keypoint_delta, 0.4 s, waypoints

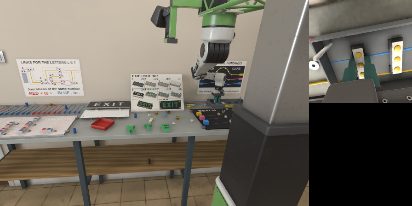R 553 514 1367, 0 100 0, 99 0 11, 17. Base. Camera 537, 1 36 93, 100 -2 0

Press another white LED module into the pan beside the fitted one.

R500500500486501499512501502 B500500500
